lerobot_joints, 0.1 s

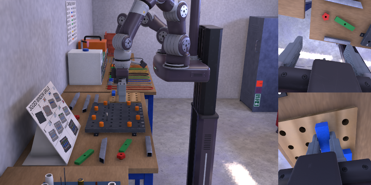R joints 32 54 28 97 -35 0 -87, 342 -363 68, 0 0 -100, 100 0 0, 23. L joints 43 9 40 94 0 37 -43, 323 431 301, 0 0 -100, 0 -100 0, 94. Torso joints 882. Base. Camera 310 1671 692, -4 -96 -29, -100 4 2
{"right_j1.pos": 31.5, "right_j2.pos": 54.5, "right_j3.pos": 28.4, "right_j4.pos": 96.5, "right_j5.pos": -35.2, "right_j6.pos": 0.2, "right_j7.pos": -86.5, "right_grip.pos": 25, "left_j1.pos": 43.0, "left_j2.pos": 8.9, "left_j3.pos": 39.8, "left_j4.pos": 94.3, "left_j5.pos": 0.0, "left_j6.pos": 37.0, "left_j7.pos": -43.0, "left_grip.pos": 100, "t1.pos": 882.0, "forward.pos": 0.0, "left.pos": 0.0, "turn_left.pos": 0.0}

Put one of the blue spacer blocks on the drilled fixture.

{"right_j1.pos": 24.8, "right_j2.pos": 44.7, "right_j3.pos": 39.8, "right_j4.pos": 95.2, "right_j5.pos": -32.2, "right_j6.pos": 0.1, "right_j7.pos": -82.8, "right_grip.pos": 0, "left_j1.pos": 43.1, "left_j2.pos": 9.0, "left_j3.pos": 39.8, "left_j4.pos": 94.2, "left_j5.pos": 0.0, "left_j6.pos": 37.0, "left_j7.pos": -43.1, "left_grip.pos": 100, "t1.pos": 882.0, "forward.pos": -0.2, "left.pos": 0.0, "turn_left.pos": 0.0}
